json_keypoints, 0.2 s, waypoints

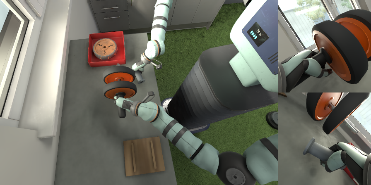R 434 -190 861, 0 6 -100, 100 0 0, 0, tips 13 38 99, 18 44 102, 5 39 100. L 564 -32 929, 30 -46 -84, -84 28 -46, 0, tips 16 -29 105, 17 -35 77, 4 -25 65. Base. Camera 509 190 1521, -8 -38 -92, -97 23 -1
{"right": {"points": [433.8, -198.0, 980.9, 423.8, -190.4, 861.2, 443.8, -190.3, 861.2], "thumb": [13.5, 37.6, 99.4], "index": [17.8, 44.3, 102.1], "middle": [5.1, 39.4, 100.2]}, "left": {"points": [528.1, 22.9, 1029.7, 555.7, -29.4, 924.8, 572.6, -35.0, 933.9], "thumb": [16.0, -29.4, 104.9], "index": [16.7, -34.6, 76.5], "middle": [3.8, -25.4, 64.9]}, "base": [0.0, 0.0, 0.000]}

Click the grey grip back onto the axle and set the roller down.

{"right": {"points": [434.2, -204.0, 1009.2, 424.7, -195.2, 889.5, 444.7, -195.5, 889.6], "thumb": [17.8, 64.2, 83.0], "index": [15.5, 19.8, 87.8], "middle": [3.9, 33.7, 97.2]}, "left": {"points": [527.7, 23.9, 1031.3, 554.8, -29.3, 926.7, 572.0, -34.9, 936.0], "thumb": [16.2, -32.2, 104.7], "index": [16.5, -33.8, 74.9], "middle": [4.6, -27.5, 55.6]}, "base": [-0.1, 0.1, 0.000]}
